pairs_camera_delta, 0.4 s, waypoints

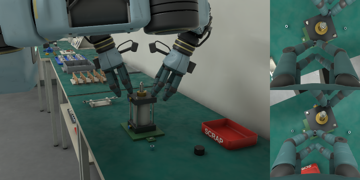R 73 11 766, -42 87 26, -1 -29 96, 4, tips 18 -10 130, 19 10 130, -19 6 128, -19 -5 128. L -33 3 795, 37 89 27, 0 29 -96, 4, tips 19 10 130, 19 -10 130, -19 -5 128, -19 5 127. Base. Camera 359, -1 -96 -29

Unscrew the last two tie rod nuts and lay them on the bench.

R: position x=-4 y=-4 z=+11 rotation rx=+0.0 ry=-35.5 rz=-11.2 grip=-4 thumb thumb_x=+0 thumb_y=+9 thumb_z=-4 index index_x=+0 index_y=-15 index_z=-7 middle middle_x=+0 middle_y=-11 middle_z=-6 ring ring_x=+0 ring_y=+11 ring_z=-6 | L: position x=+3 y=+3 z=-12 rotation rx=-0.2 ry=-35.6 rz=-11.3 grip=-4 thumb thumb_x=+0 thumb_y=-13 thumb_z=-6 index index_x=+0 index_y=+21 index_z=-11 middle middle_x=+0 middle_y=+16 middle_z=-9 ring ring_x=+0 ring_y=-16 ring_z=-9 | base forward=+0 left=+0 turn_left=+0.0
